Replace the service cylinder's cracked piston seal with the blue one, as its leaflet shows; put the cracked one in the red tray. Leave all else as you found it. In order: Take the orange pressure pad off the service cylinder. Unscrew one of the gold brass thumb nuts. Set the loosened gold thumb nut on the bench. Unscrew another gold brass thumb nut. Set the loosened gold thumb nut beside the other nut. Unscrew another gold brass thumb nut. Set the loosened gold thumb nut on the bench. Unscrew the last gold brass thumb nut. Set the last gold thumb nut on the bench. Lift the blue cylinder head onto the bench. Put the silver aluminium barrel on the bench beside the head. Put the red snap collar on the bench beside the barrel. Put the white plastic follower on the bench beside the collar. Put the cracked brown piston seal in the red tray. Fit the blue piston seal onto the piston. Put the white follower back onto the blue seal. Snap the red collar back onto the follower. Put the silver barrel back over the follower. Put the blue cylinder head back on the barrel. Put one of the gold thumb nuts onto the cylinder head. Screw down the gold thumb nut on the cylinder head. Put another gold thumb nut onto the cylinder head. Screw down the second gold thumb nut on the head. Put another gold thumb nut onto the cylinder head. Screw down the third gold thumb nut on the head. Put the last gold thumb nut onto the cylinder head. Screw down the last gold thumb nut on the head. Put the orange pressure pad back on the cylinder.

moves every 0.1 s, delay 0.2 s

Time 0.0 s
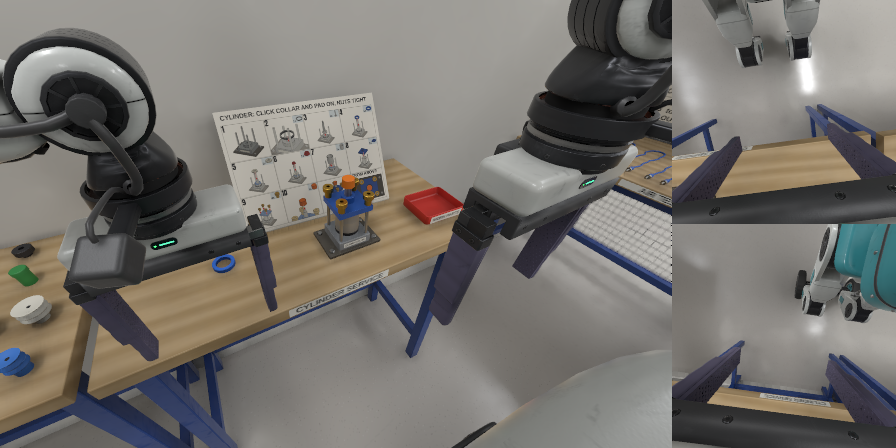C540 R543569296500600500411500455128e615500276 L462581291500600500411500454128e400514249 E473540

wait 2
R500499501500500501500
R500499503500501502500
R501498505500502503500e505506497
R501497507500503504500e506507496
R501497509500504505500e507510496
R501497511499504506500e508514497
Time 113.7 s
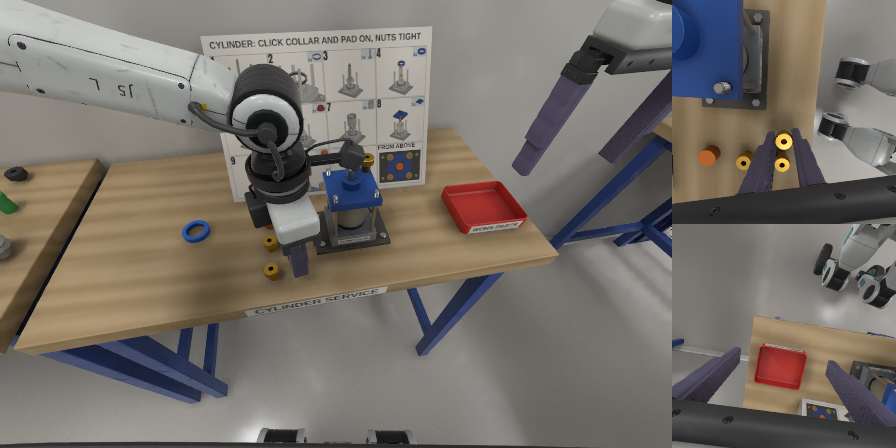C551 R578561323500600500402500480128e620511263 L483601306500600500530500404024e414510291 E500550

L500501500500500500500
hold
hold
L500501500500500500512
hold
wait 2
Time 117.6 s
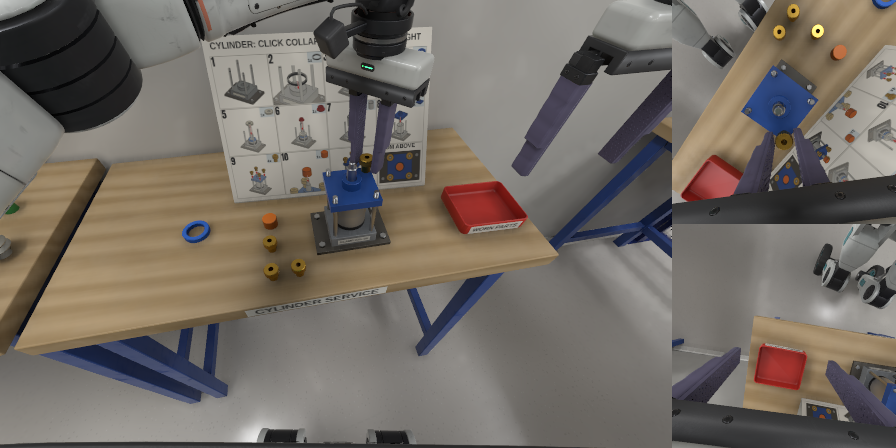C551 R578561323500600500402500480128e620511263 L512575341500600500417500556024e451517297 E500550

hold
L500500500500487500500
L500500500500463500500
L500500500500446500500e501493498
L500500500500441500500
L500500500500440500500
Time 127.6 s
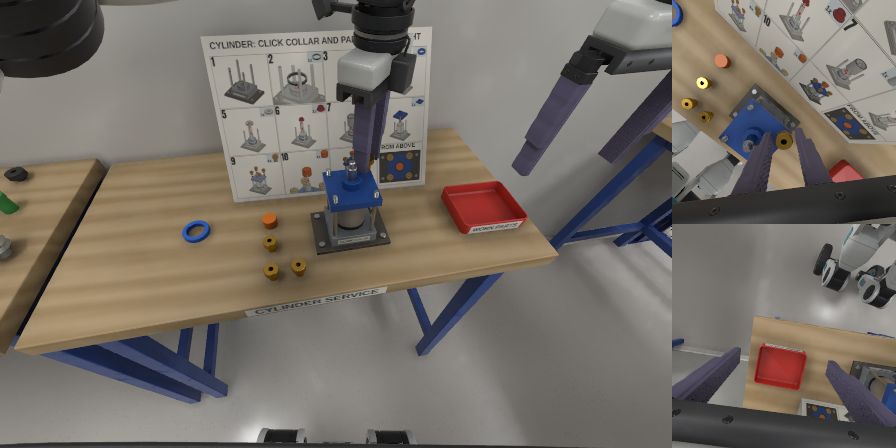C551 R578561323500600500402500480128e620511263 L512574341500600500559501581033e455506292 E500550

L500500500500560499500e497502502
L500500500500560500500
L501500500500560500500
L500501500500559500500
L499500500500559500500
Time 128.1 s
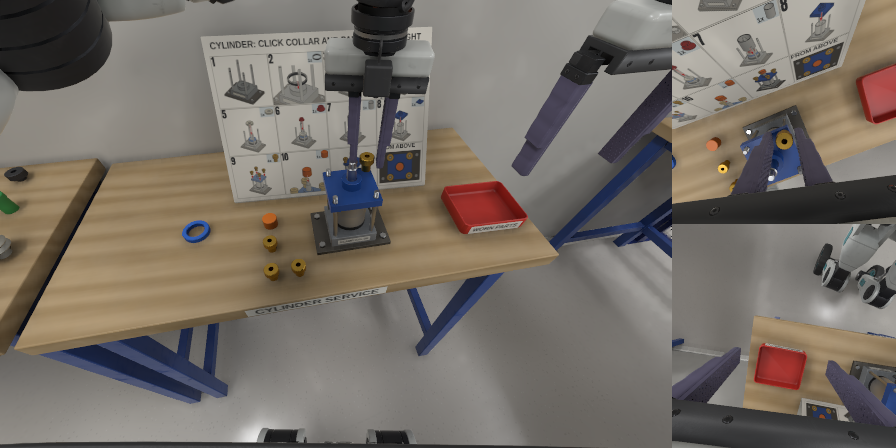C551 R578561323500600500402500480128e620511263 L512574341500600500598500482033e454508293 E500550

L500500500500560500500
L501500500500560499500
L500500500499559500500
L499500500499559500500
L500500500500559500500
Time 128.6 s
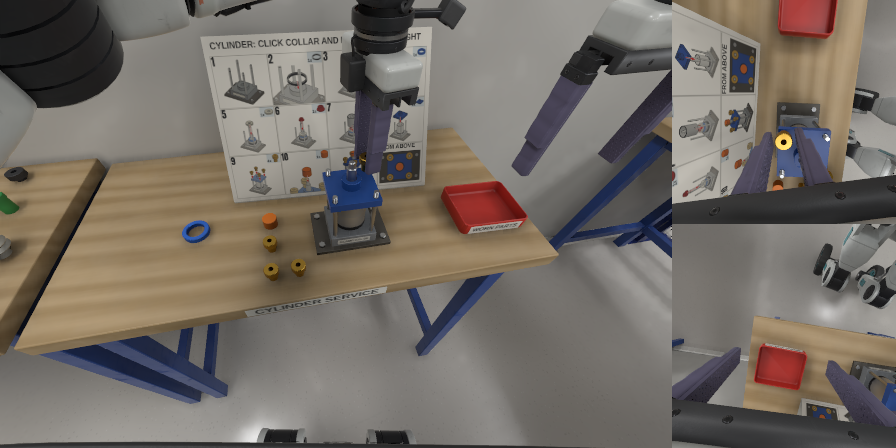C551 R578561323500600500402500480128e620511263 L512575341500600500526500404033e452511295 E500550

L500500500500560500500
L500500500500560500500
L500500500500559500500
L500500500500555500467
L500501500500535500500
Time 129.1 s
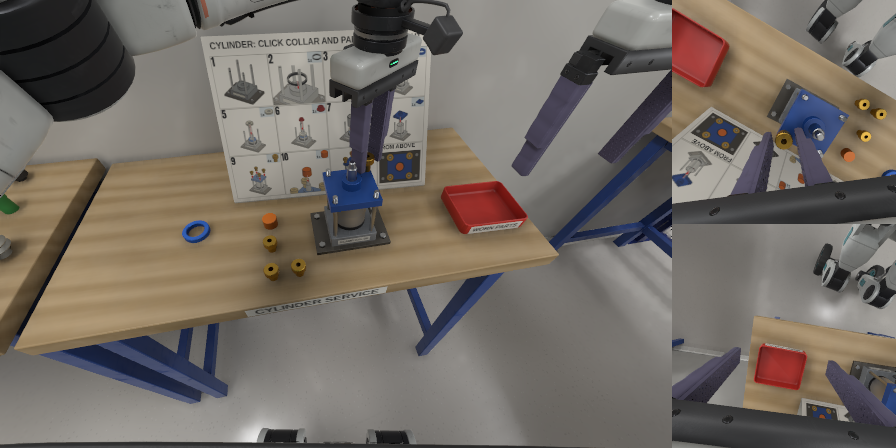C551 R578561323500600500402500480128e620511263 L512574341500600500425500434033e452514296 E500550

hold
L500500500500502500500
hold
hold
L500499500500495500500
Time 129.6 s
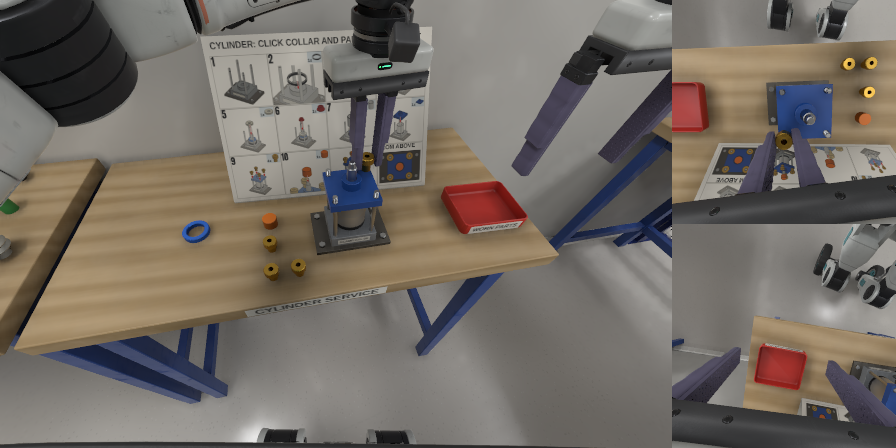C551 R578561323500600500402500480128e620511263 L512575341500600500404500471024e451516296 E500550

L500499500500475500500e503494499
L500499500500453500500
L500499500500442500500
L500499500500440500500
L500499500500441500500
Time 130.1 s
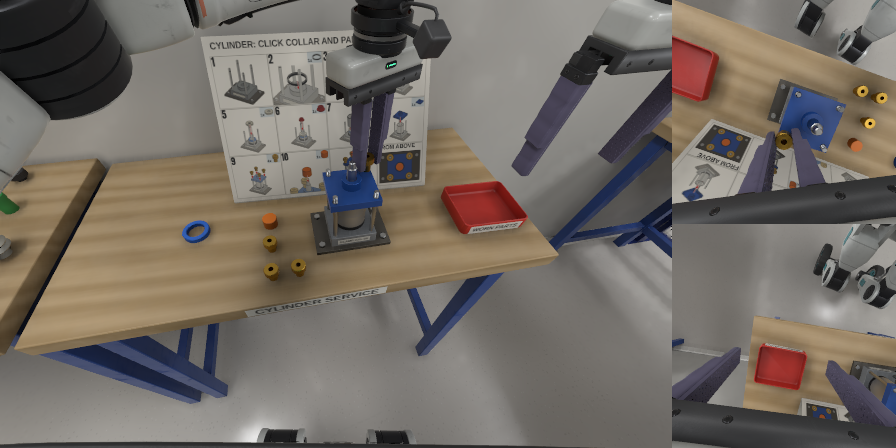C551 R578561323500600500402500480128e620511263 L512575341500600500428500430024e452514296 E500550

L500499500500441500500
L500499500500440500500
L500499500500440500500
L500499500500441500500
L500499500500440500500e503492497
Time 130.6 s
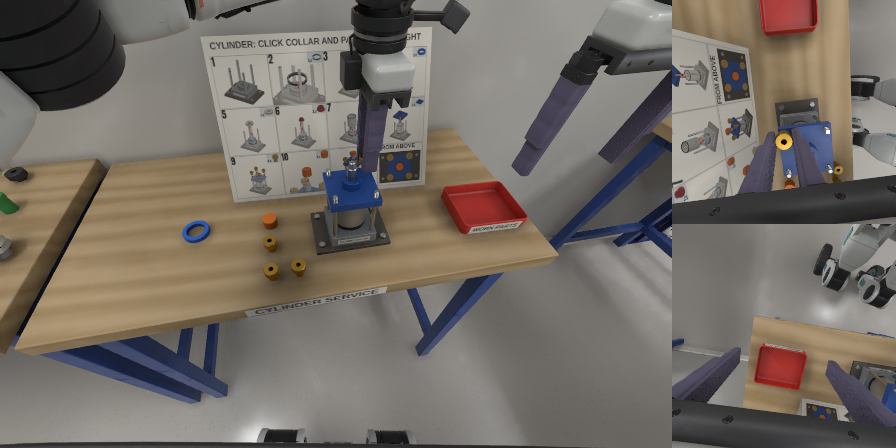C551 R578561323500600500402500480128e620511263 L512575341500600500532500405024e452512295 E500550

L500499500500440500500
L500499500500441500500
L500499500500441500500
L500499500500440500500
L500499500500440501500
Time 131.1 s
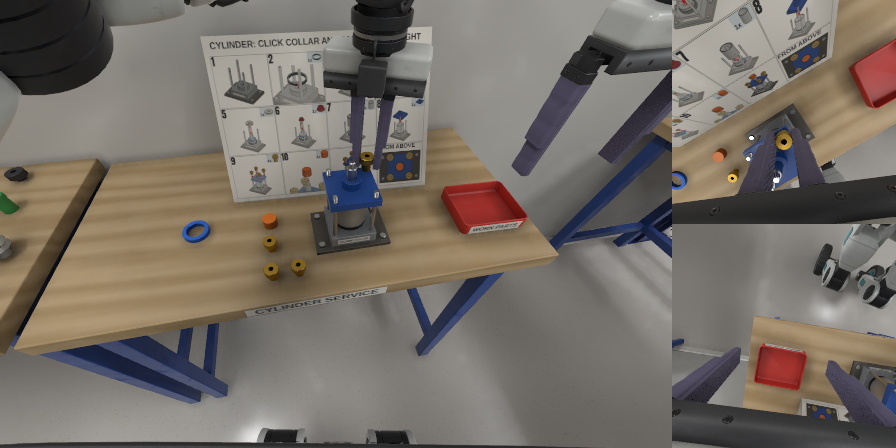C551 R578561323500600500402500480128e620511263 L512575341500600500599500487024e453509294 E500550

L500499500500440501500
L500499500500440500500
L500499500500441500500e505491495
L500499500500441501500
L500499500500440501500
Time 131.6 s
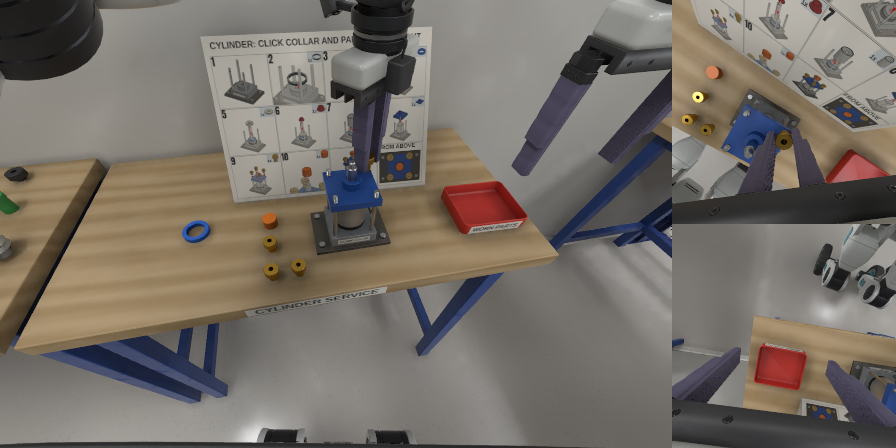C551 R578561323500600500402500480128e620511263 L512575341500600500554500584024e454506292 E500550

L500499500500440500500
L500500500500445500510
L500499500500466500500
L500499500500487500500
hold
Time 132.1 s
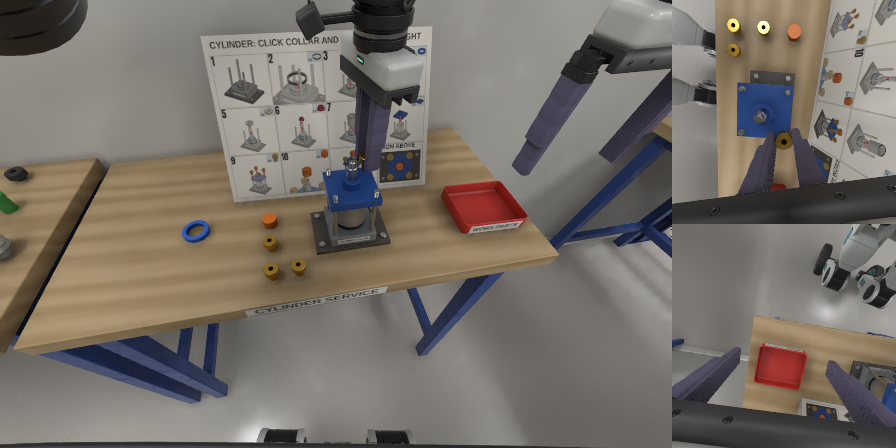C551 R578561323500600500402500480128e620510263 L512574341500600500455500589024e457502290 E500550

hold
hold
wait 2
L500501500500525500500
L500501500500550500500
L500501500500559500500
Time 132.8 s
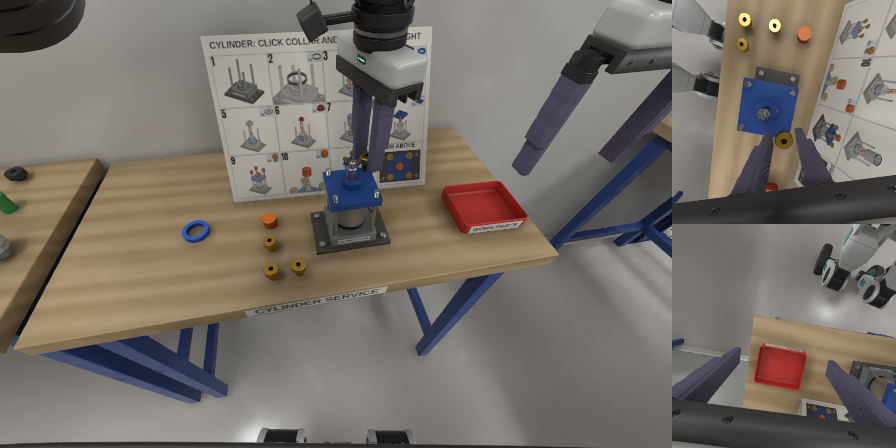C551 R578561323500600500402500480128e620510263 L512574341500600500450500587034e457502290 E500550

L500500500500560500500
L500500500500560500500
L500500500500560500500
L500500500500560500500
L500500500500559500500
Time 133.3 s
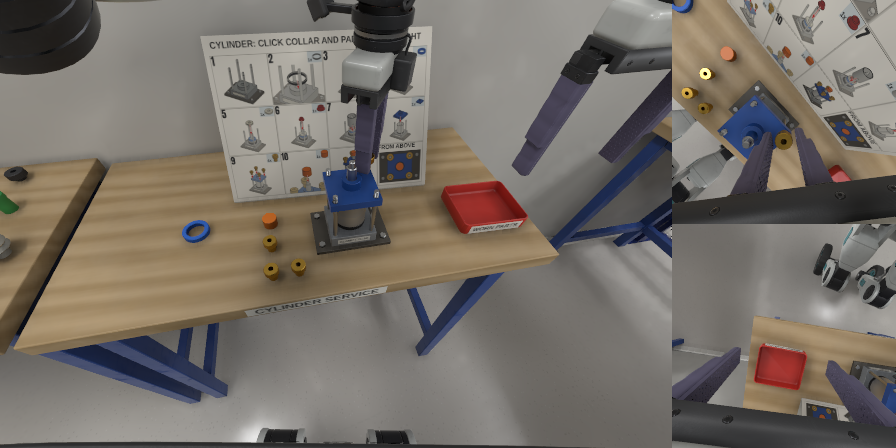C551 R578561323500600500402500480128e620510263 L512574341500600500549500587034e455505292 E500550

L499500500500559500500e498503502
L500500500500560500500
L501499500500560500500
L500500500499559500500
L500501500499559500500
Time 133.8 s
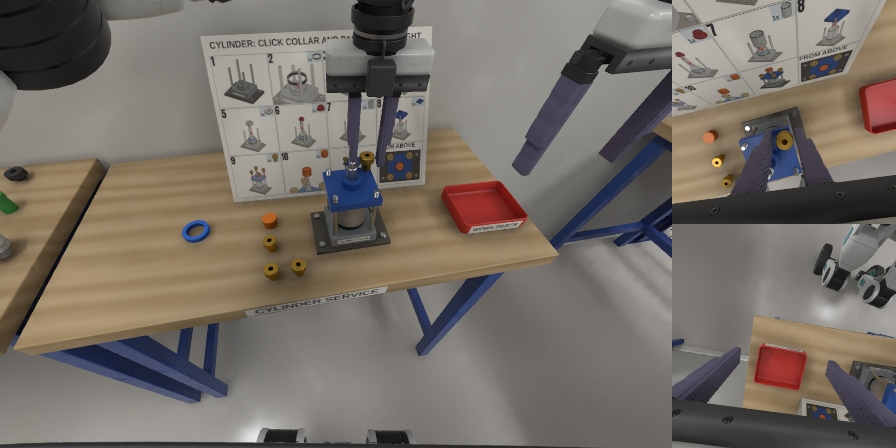C551 R578561323500600500402500480128e620510263 L512574341500600500600500493034e453508293 E500550

L500500500500560499500
L500500500500560499500
L500500500500559500500
L500500500500559500500
L500500500500560500500
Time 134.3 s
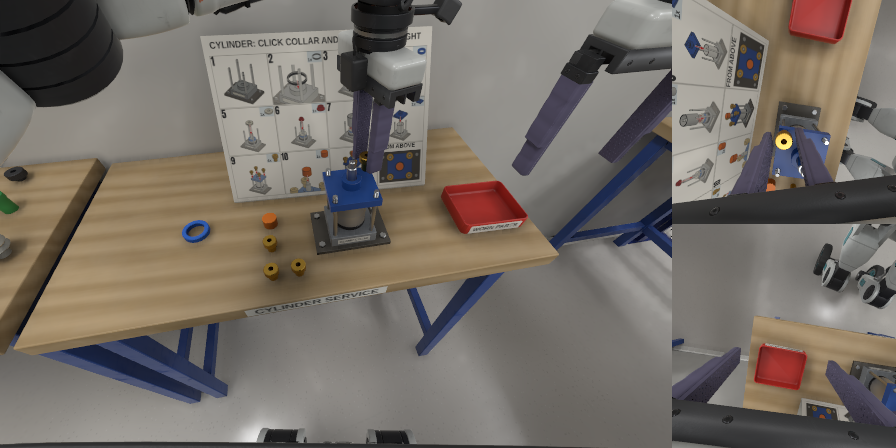C551 R578561323500600500402500480128e620510263 L512574341500600500537500407034e452512295 E500550

L499500500500560500500
L500500500499559500500e501501500
L500500500500559500500
L501500500500556500466
L500500500500535500500
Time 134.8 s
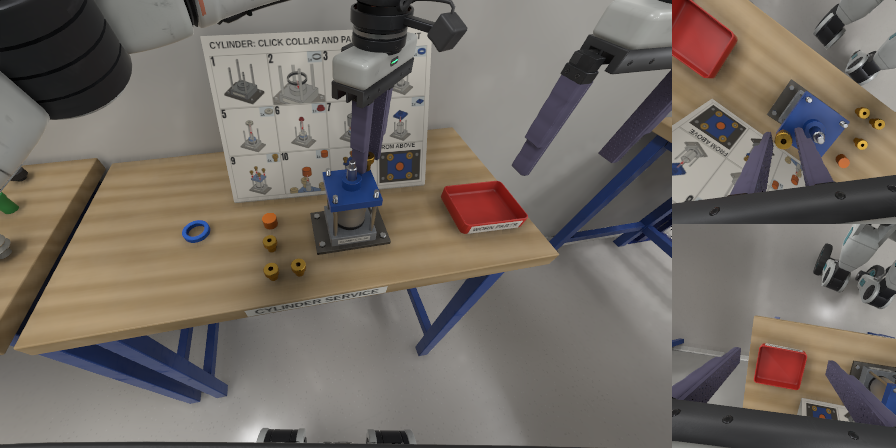C551 R578561323500600500402500480128e620510263 L511574341500600500433500426034e452514296 E500550

L500500500500512500500
hold
hold
hold
L500500500500496500500
L500500500500475500500
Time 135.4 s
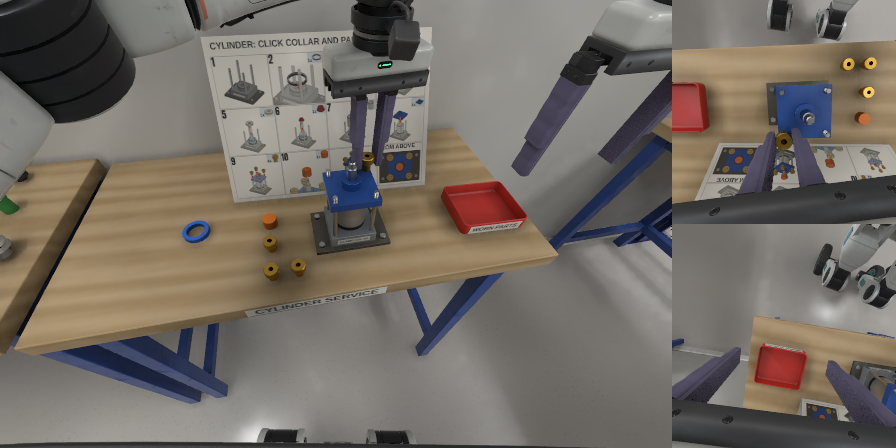C551 R578561323500600500402500480128e620511263 L512574341500600500404500471024e452515296 E500550

L500500500500453501500
L500500500500443501500
L500500500500441500500
L500500500500440500500
L500500500500440500500
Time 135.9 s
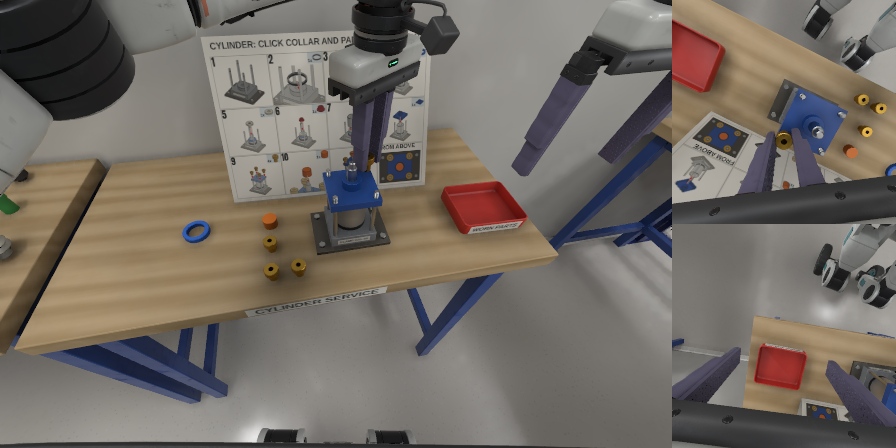C551 R578561323500600500402500480128e620511263 L512574341500600500436500423024e452514296 E500550

L500500500500440500500
L500500500500440501500e502493496
L500500500500440501500
L500500500500441500500
L500500500500441500500
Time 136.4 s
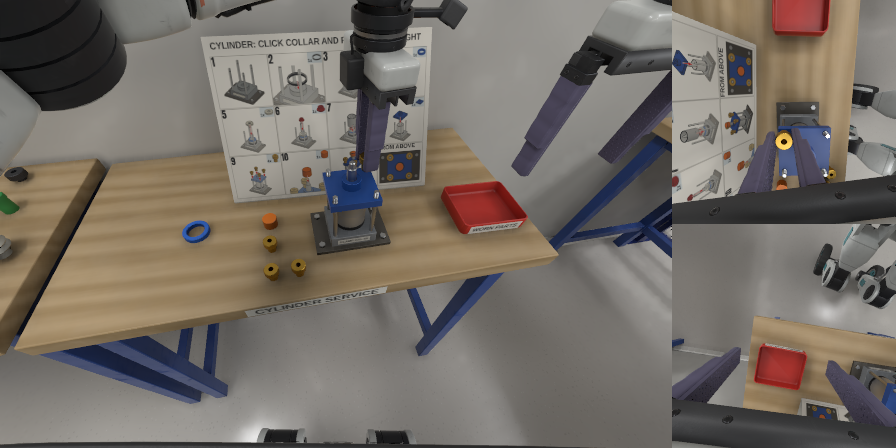C551 R578561323500600500402500480128e620511263 L512574341500600500542500409024e453511295 E500550

L500500500500440501500
L500500500500440501500
L500500500500441500500
L500500500501441501500e503492496
L500500500500440501500
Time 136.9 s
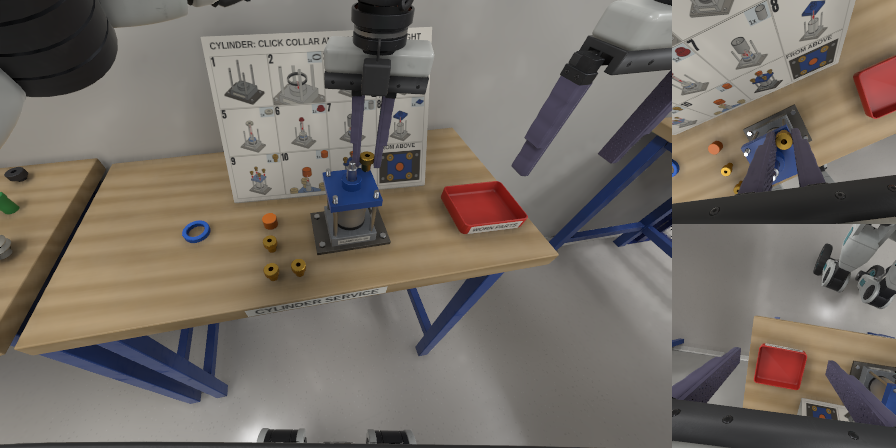C551 R578561323500600500402500480128e620511263 L512574341500600499600500499024e453509294 E500550

L500500500500440501500
L500500500500440501500
L500500500500440501500
L500500500500441501500
L500500500500441500500e506491495
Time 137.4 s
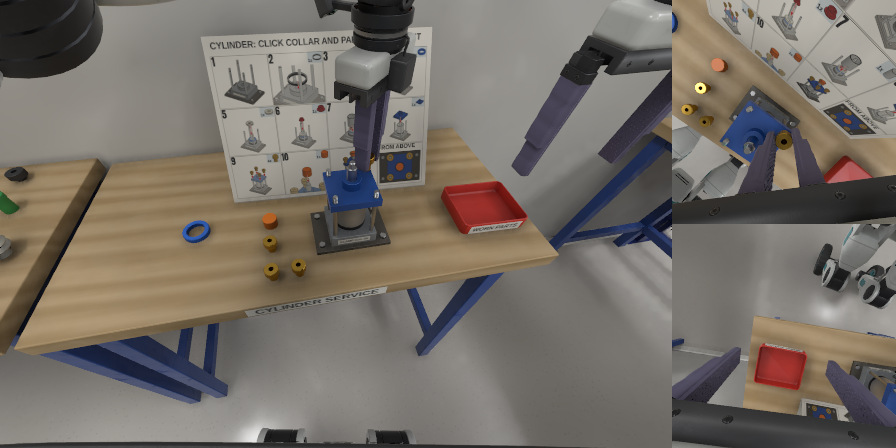C551 R578561323500600500402500480128e620511263 L512574341500600500545500589024e455505292 E500550

L500500500500444500510
L500500500500465501500
L500500500500488501500
L500500500500498500500
hold
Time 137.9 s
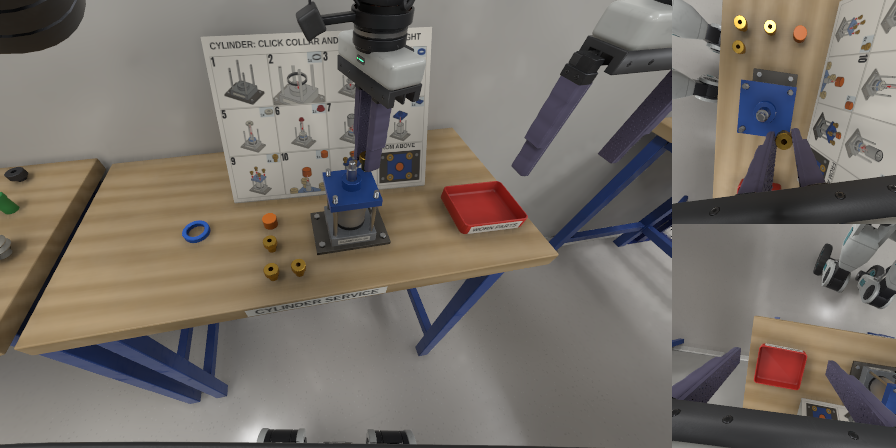C551 R578561323500600500402500480128e620511263 L512574341500600500452500588024e457502290 E500550

hold
hold
L500501500500525500500
L500501500500550500500
L500500500500559500500
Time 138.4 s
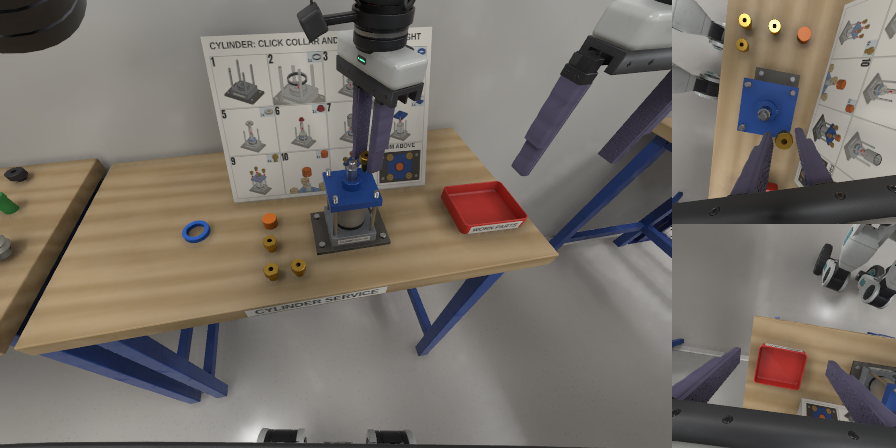C551 R578561323500600500402500480128e620511263 L512574341500600500454500589034e457502290 E500550

L500500500500560500500
L500500500500560500500
L500500500500560500500
L500500500500560500500
L500500500500559500500
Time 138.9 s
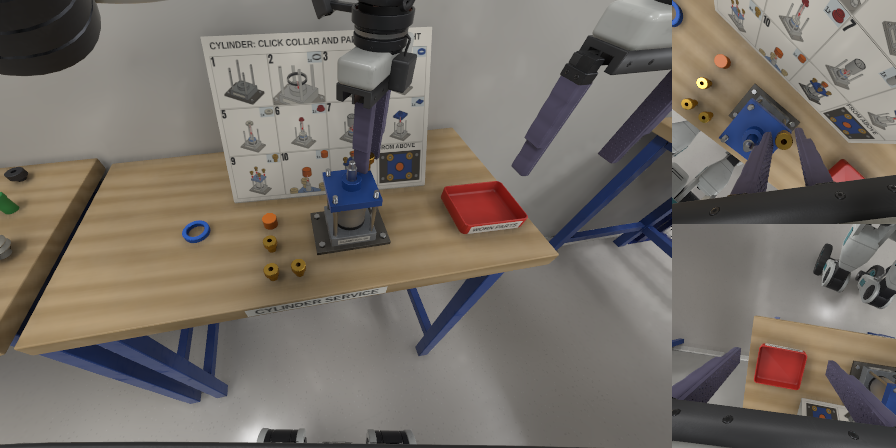C551 R578561323500600500402500480128e620511263 L512574341500600500559500581034e455505292 E500550

L500500500500559500500
L500500500499560500500
L500500500499560500500
L500501500500559500500
L500500500500559499500e498502501
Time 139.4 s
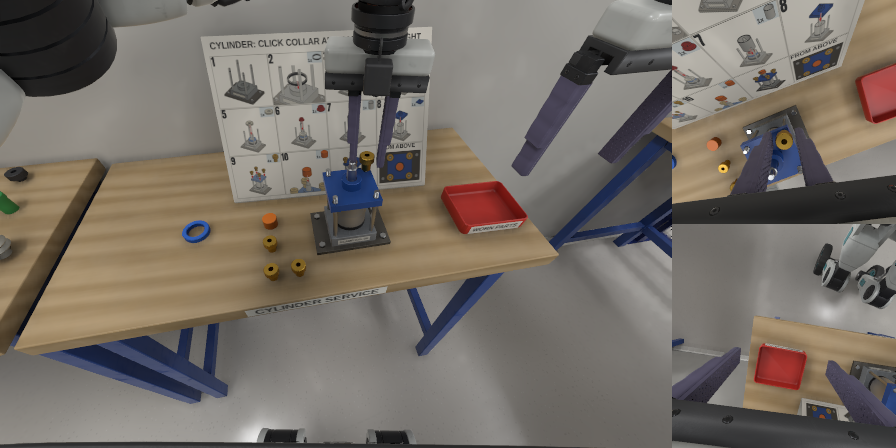C551 R578561323500600500402500480128e620511263 L512574341500600499598500482034e453509294 E500550

L500500500500560500500
L500500500500560500500
L500500500500559500500
L500500501500559500500
L500500500499560500500
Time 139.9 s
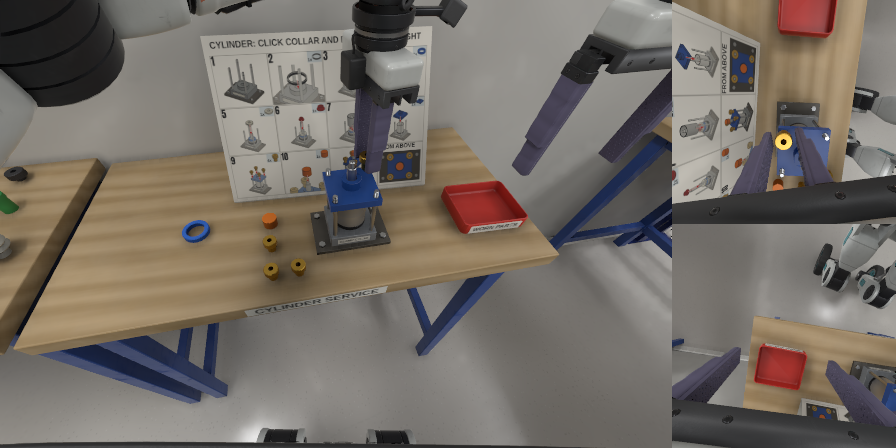C551 R578561323500600500402500480128e620510263 L512574341499600500526500404034e453511295 E500550

L500500499499560500500
L500500500500559500500
L500500501500559500500
L500500500500556500466
L500500500500535500500
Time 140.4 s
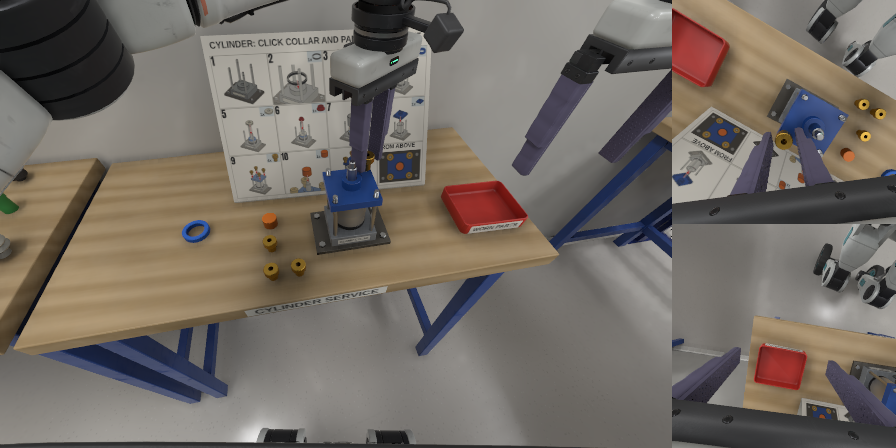C551 R578561323500600500402500480128e620510263 L512574341500600500425500434034e452514296 E500550

L500500500499512500500
hold
L500500499500500500500
hold
L500500499500496500500
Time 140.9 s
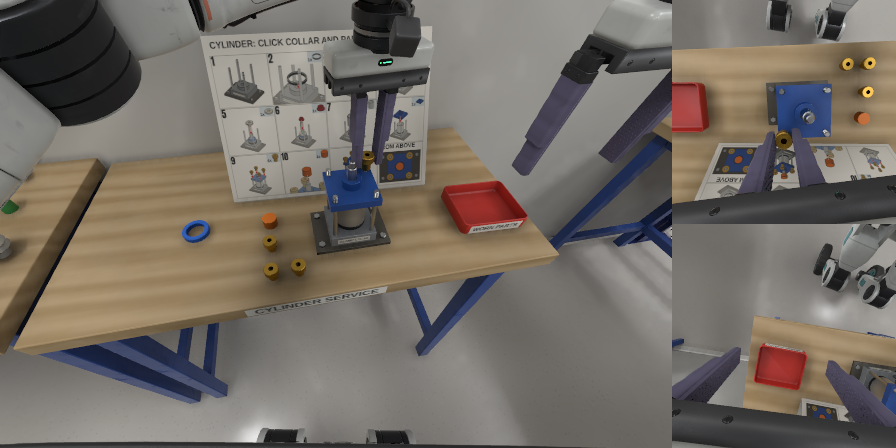C551 R578561323500600500402500480128e620510263 L512574341500600500404500471024e452515296 E500550

L500500499500475500500
L500500499500452500500e501494499
L500500500500442500500
L500500500500441500500
L500500500500441500500
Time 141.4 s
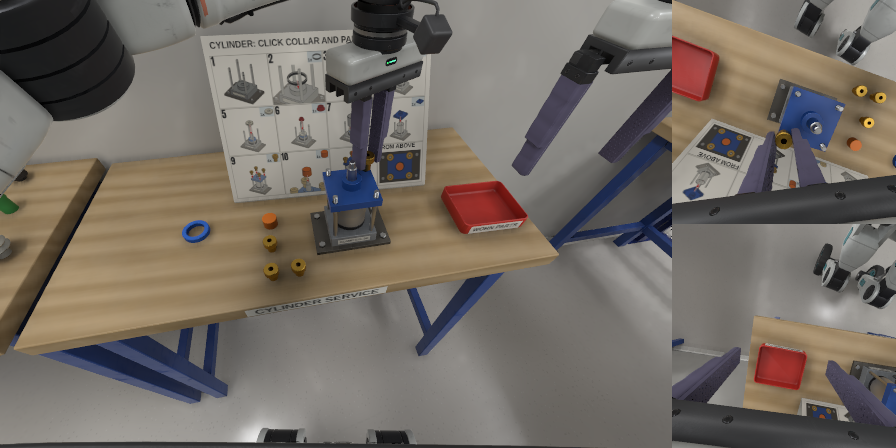C551 R578561323500600500402500480128e620511263 L512574341500600500428500430024e452514296 E500550

L500500500500440501500
L500500500500440501500
L501500500500440500500
L501500500500440500500e501492497
L500500500500441500500
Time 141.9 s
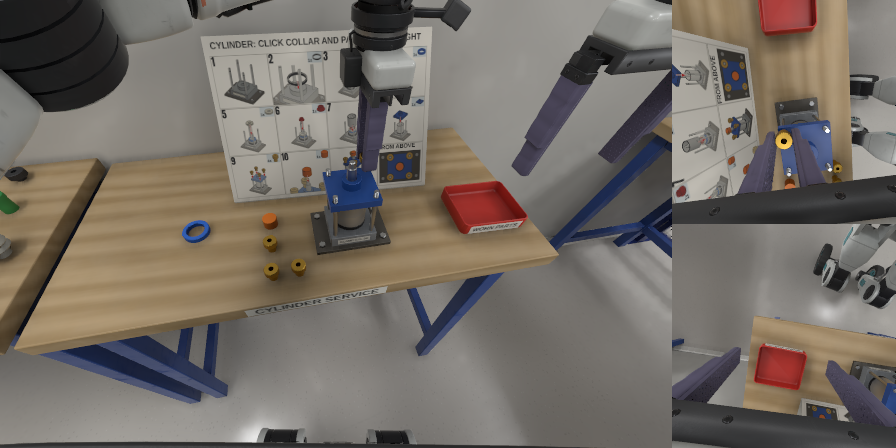C551 R578561323500600500402500480128e620511263 L512574341500600500531500405024e453512295 E500550

L500500500500441500500
L500500501500440501500
L500500501500440501500
L500500501501440501500
L500500501501440501500
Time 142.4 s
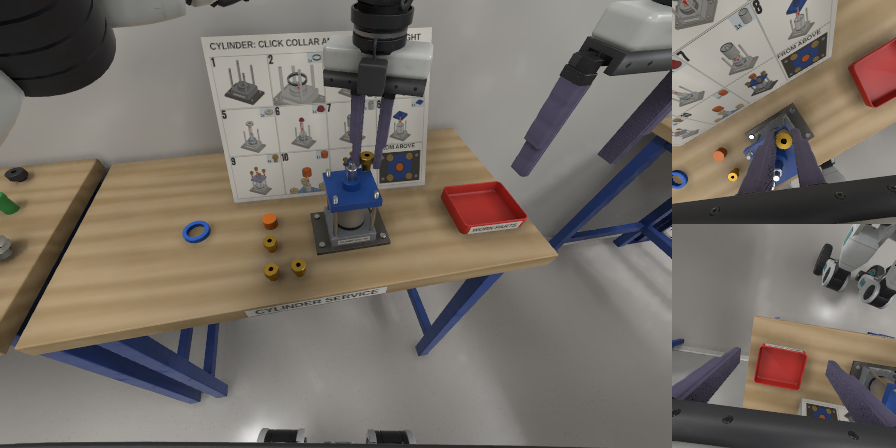C551 R578561323500600500402500480128e620511263 L512574341500600499599500487024e453509294 E500550

L500500501500441501500
L500500501500441501500
L499500501500440501500e505491494
L499499500500440501500
L499499500500440501500
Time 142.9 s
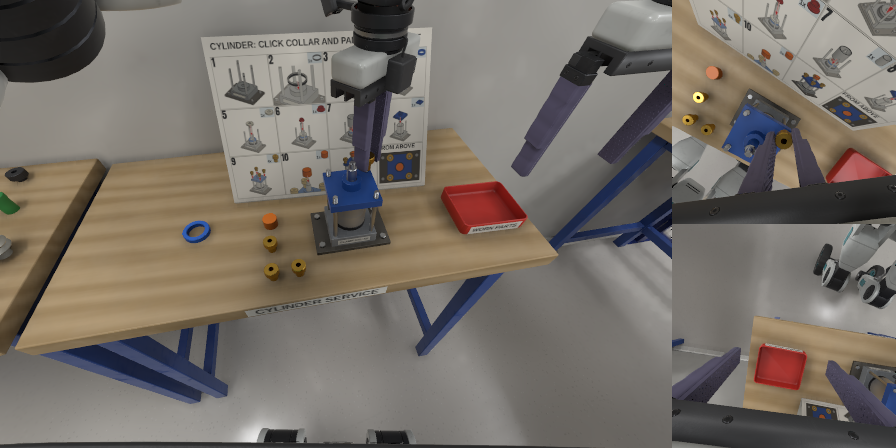C551 R578561323500600500402500480128e620511263 L512574341500600500564500577024e454506293 E500550

L499498500500440501500
L499498500500445501500
L499498500500466501500
L500499500500488500500
hold
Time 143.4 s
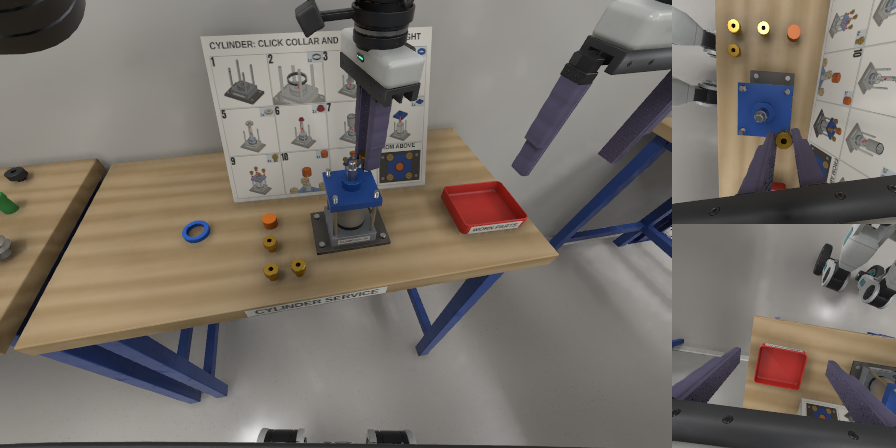C551 R578561323500600500402500480128e620511263 L512574341500600500460500592024e456502290 E500550

hold
L500495500500500500500
L499489499500504500500
L497478498500524500500
L493469496500545500500
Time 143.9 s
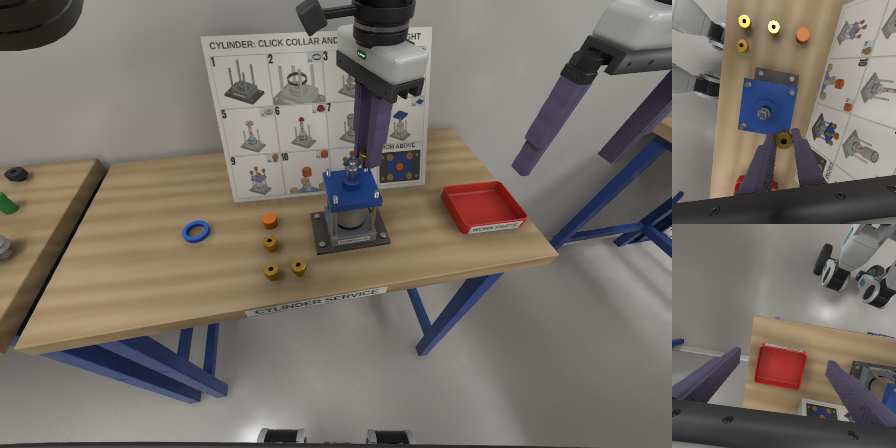C551 R578561323500600500402500480128e620511263 L512572341500600500451500587024e457501289 E500550

L485468492499554500500
L478475486499557500500
L469489482500558500500
L464503478500558500500
L463518477499558500500
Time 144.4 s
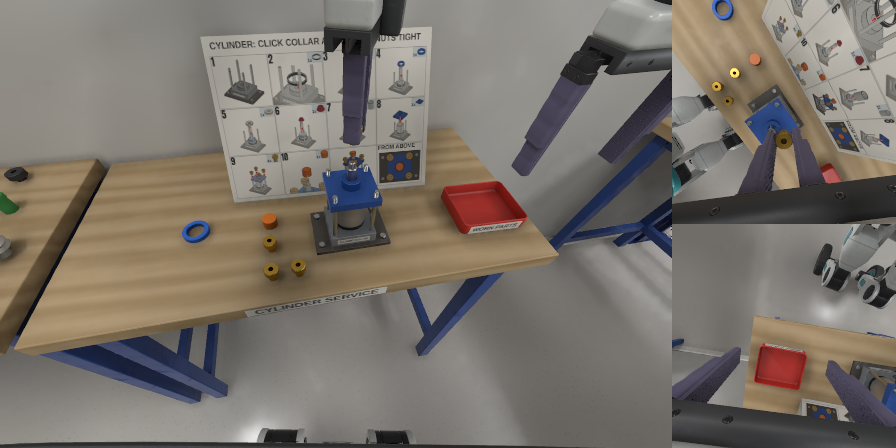C551 R578561323500600500402500480128e620511263 L504558336500600500536500593024e449496288 E500550

L465529479499558501500
L471539482499558501500e461518503
L477544485499558500500e468522504
L482548488499558500500e474527506
L486548491499558500500e480529507
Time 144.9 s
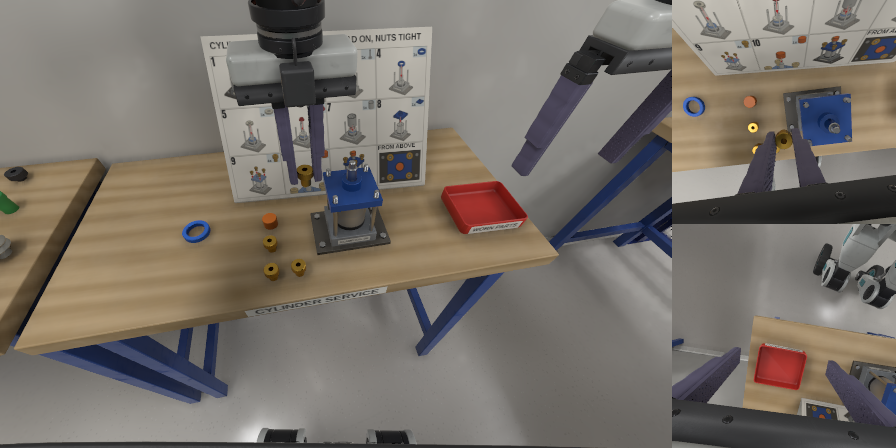C551 R578561323500600500402500480128e620511263 L486572325499600500599501510024e422499289 E500550

L490546494500557500500e487529507
L494542496500557500500e493527507
L497535498500557500500e495525506
L499527499500553500500e499519505
L500518500500533500500
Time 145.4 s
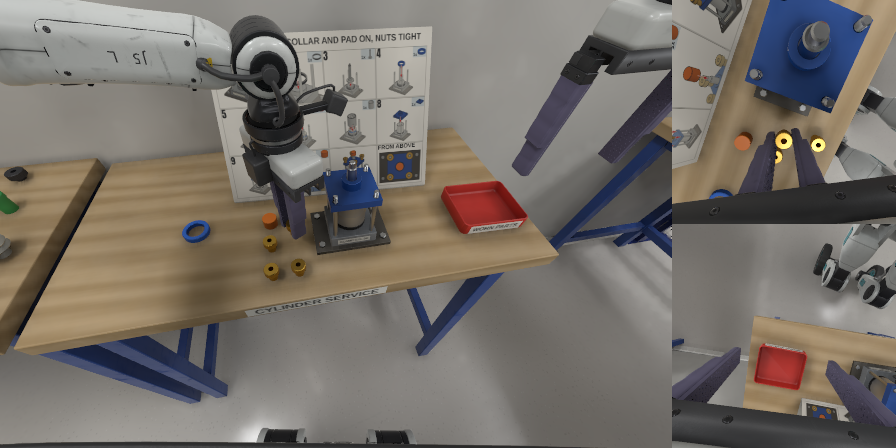C551 R578561323500600500402500480128e620511263 L480597321499600500555500417023e413514292 E500550

L500511500500512500500
L500505500
hold
hold
L500501500500499500513
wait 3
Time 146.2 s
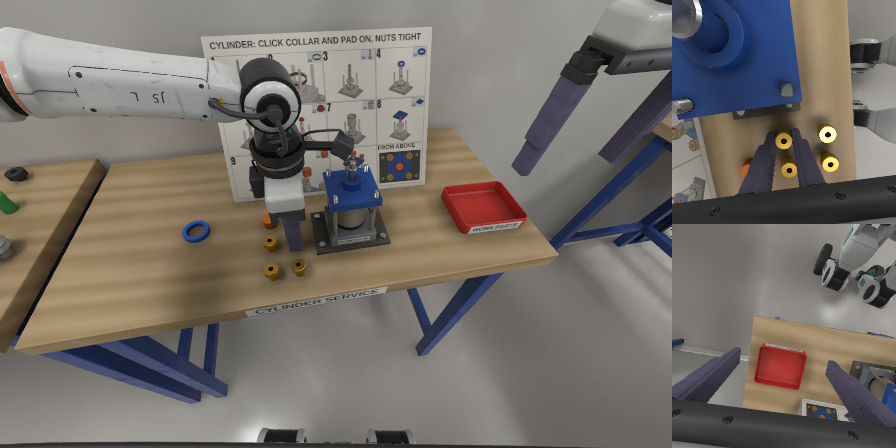C551 R578561323500600500402500480128e620511263 L480604321499600500518500402023e412520294 E500550

hold
hold
L500496500
L500490500
L500479500
L500467500
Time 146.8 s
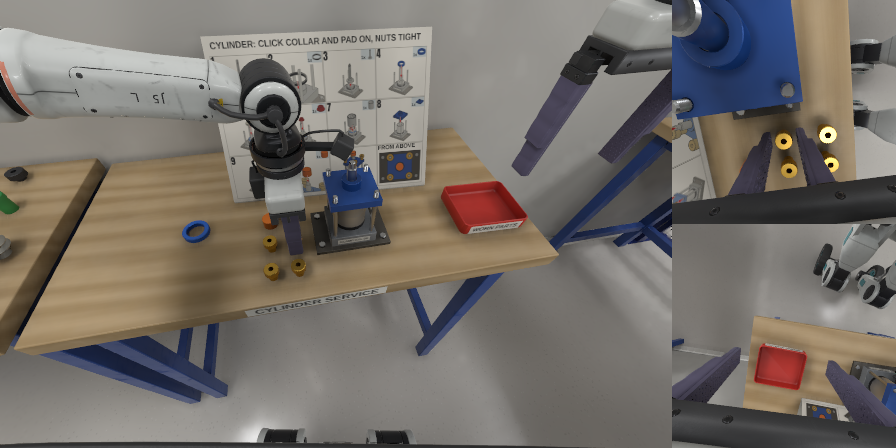C551 R578561323500600500402500480128e620511263 L480604321499600500519500402036e412520294 E500550

L500460500
L500458500
L505458502499511500540
L513459505499530500540
L525463510499545500540e528489505
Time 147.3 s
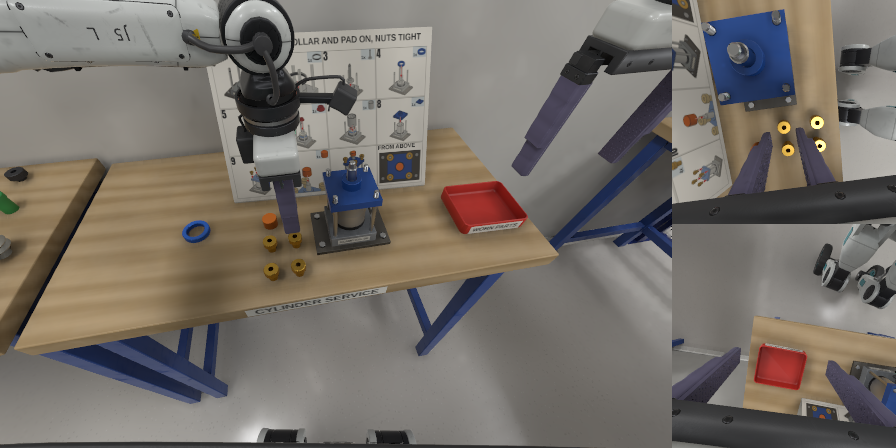C551 R578561323500600500402500480128e620511263 L480589321500600500519501402036e411513291 E500550

L538470515500552500540
L543482517500556500540
L540497515500557500534
L531511512501555500500
L520523508501551499500
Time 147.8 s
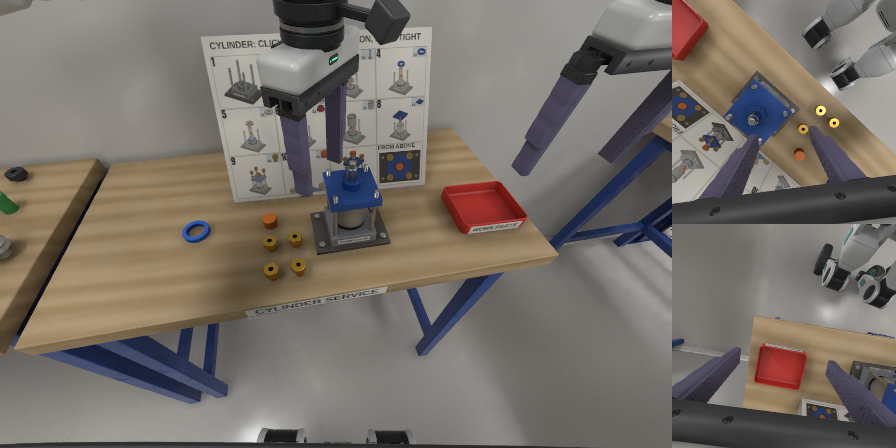C551 R578561323500600500402500480128e620511263 L495569327500600499442499419078e428509295 E500550

L511527505500538499500
L504522502500518500500
L501515501501504500500
L500509500
L499505500500499500460
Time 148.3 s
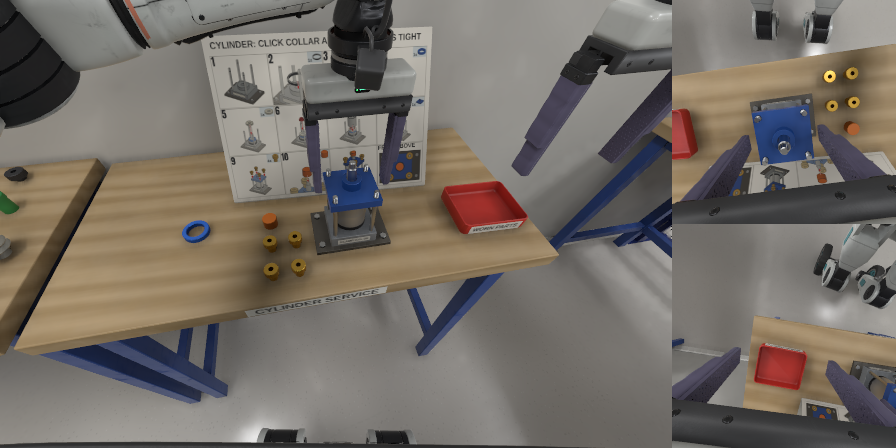C551 R578561323500600500402500480128e620511263 L505577331500600499402499481100e439517298 E500550

L499502500500500500460
L500500500500500500460
L500500500500500500460
L500500500500500500490
L500500500500500500490
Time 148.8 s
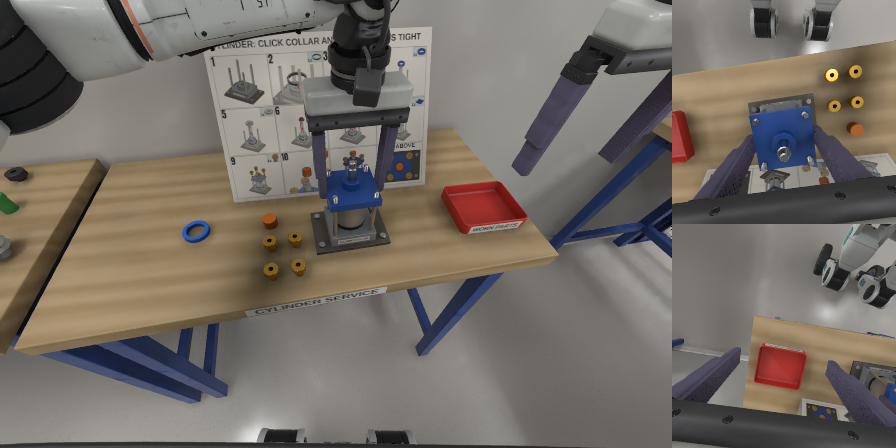C551 R578561323500600500402500480128e620511263 L505581331500600499402500482084e438519298 E500550

L500500500500500500490
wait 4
L500495500
L500488500
L500477500
L500469500
L500466500
L500467500e504481493
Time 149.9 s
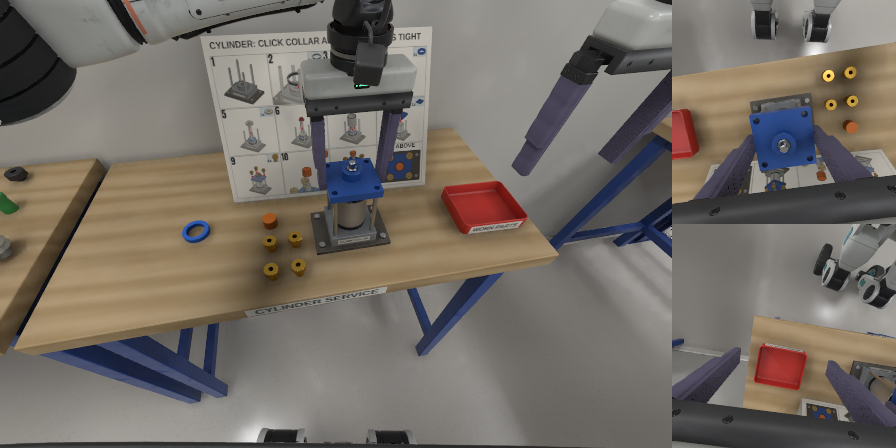C551 R578561323500600500402500480128e620511263 L505574331500600500402500482083e439516298 E500550

L496473498
L489480495
L478490490
L469500486
L462510483
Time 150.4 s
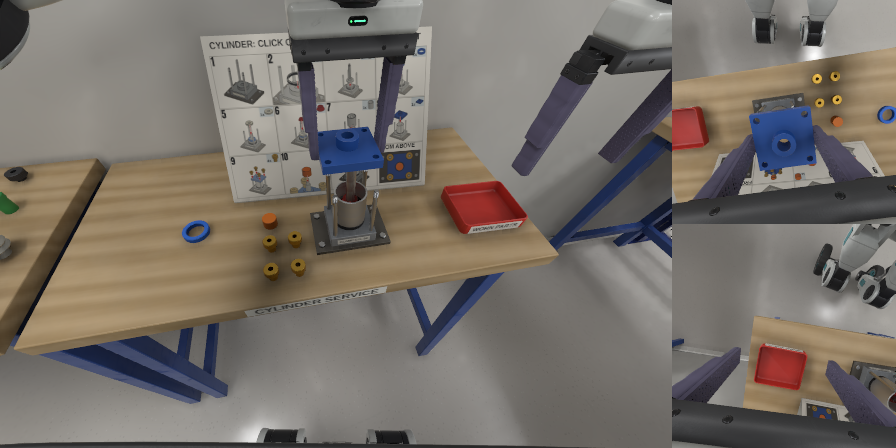C551 R578561323500600500402500480128e620511263 L502561330500600500402500482083e438508295 E500550

L459517481
L459522481
L460525481
L461528482
L462529482
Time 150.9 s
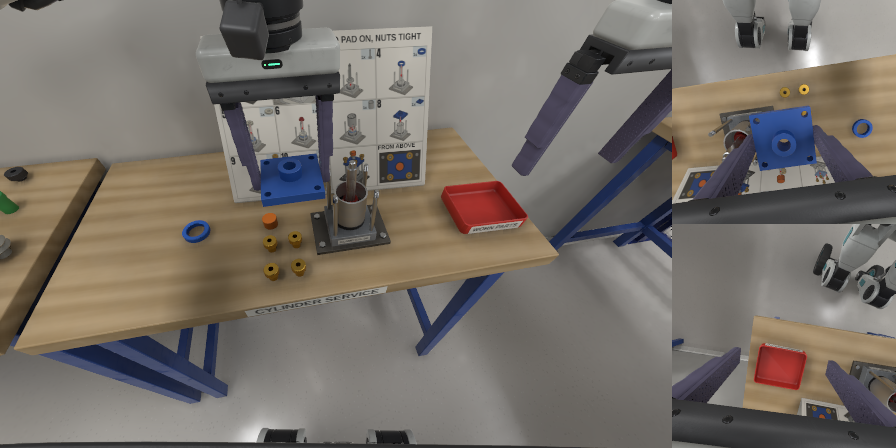C551 R578561323500600500402500480128e620511263 L481569320500600500402500482083e415512292 E500550

L464530483e463515483
L465531483e465514481
L466532484e468516480
L468534485e471519480
L473534488e475517481
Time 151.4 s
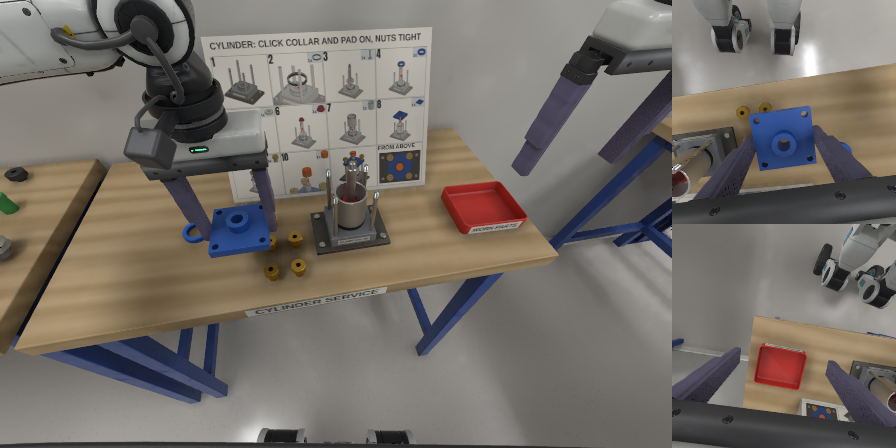C551 R578561323500600500402500480128e620511263 L461586311500600500402500482083e393521283 E500550

L479532490e482514485
L487527493
L493522497
L497516499
L499510499
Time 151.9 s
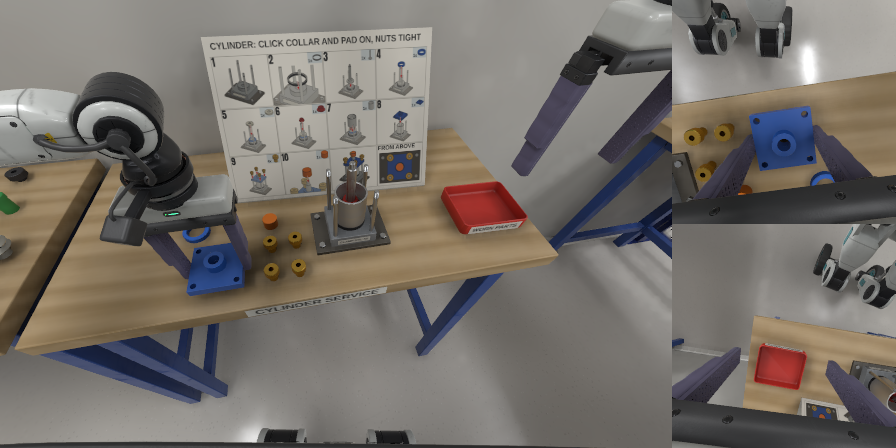C551 R578561323500600500402500480128e620511263 L449603305500600499402500482083e382529275 E500550

L500504499
L500501500
hold
hold
L500501500500500500517
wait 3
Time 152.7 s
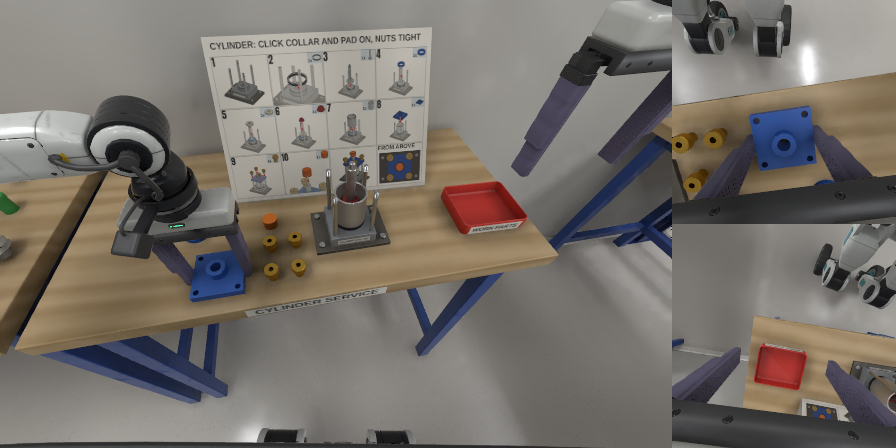C551 R578561323500600500402500480128e620511263 L449607305500600499402500482083e381532274 E500550

hold
hold
L500498500
L500494500
L501485501501499500500
L504473503
